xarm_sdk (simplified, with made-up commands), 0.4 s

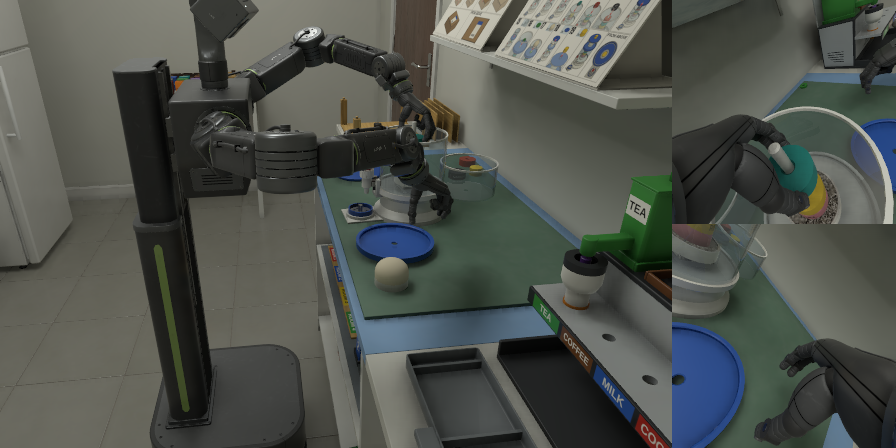R 502 -256 131, 0 1 -100, 95 32 1, 64, tips 13 1 105, 20 78 105, 5 77 105, -9 34 55, -18 33 50. L 546 36 222, -16 -26 -95, -87 50 0, 49, tips 12 -7 104, 20 -69 105, 5 -69 105, -9 -36 47, -18 -35 43. Base. Camera 173 -1239 603, 12 89 -43, 99 -13 -1
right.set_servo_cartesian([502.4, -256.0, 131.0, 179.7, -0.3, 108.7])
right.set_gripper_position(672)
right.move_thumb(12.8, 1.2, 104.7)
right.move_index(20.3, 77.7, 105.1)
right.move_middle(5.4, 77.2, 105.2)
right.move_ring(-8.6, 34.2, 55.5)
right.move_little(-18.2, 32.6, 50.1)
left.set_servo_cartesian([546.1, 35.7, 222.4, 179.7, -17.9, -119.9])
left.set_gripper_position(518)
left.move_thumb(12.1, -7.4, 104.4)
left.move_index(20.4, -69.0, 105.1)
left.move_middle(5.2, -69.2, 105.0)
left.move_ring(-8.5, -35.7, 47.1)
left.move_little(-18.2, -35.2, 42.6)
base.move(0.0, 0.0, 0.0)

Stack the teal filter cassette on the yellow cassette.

right.set_servo_cartesian([502.4, -256.2, 130.9, 179.7, -0.2, 108.7])
right.set_gripper_position(678)
right.move_index(20.3, 77.9, 105.1)
right.move_middle(5.4, 76.8, 105.2)
right.move_ring(-8.6, 34.3, 55.5)
right.move_little(-18.0, 32.5, 50.2)
left.set_servo_cartesian([546.1, 35.7, 183.7, 179.7, -17.9, -119.9])
left.set_gripper_position(364)
left.move_thumb(12.9, -24.4, 102.6)
left.move_index(19.6, -60.8, 104.3)
left.move_middle(5.0, -59.5, 103.0)
left.move_ring(-8.9, -35.0, 47.9)
left.move_little(-17.8, -34.8, 42.8)
base.move(-0.1, 0.0, 0.0)
